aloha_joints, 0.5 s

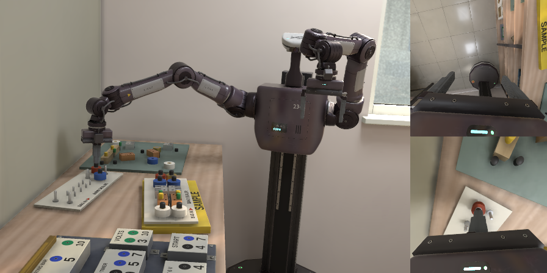R joints -53 140 -35 51 20 65 -73, 475 -682 65, 1 -1 -100, -65 76 -2, 0. L joints 156 5 -143 75 -84 72 130, 490 142 319, 0 0 -100, 0 -100 0, 110. Torso joints 613. Base. Camera 1984 176 560, -94 -26 -22, -28 96 5
[2.727, 0.088, -2.489, 1.318, -1.461, 1.254, 2.275, 1.00, -0.921, 2.440, -0.620, 0.891, 0.352, 1.126, -1.273, 0.00, 0.613, 0.000, 0.000, 0.000]

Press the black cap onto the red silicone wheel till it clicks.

[2.731, 0.080, -2.496, 1.313, -1.464, 1.264, 2.267, 1.00, -0.911, 2.444, -0.628, 0.905, 0.355, 1.135, -1.274, 0.00, 0.612, 0.000, 0.000, 0.001]
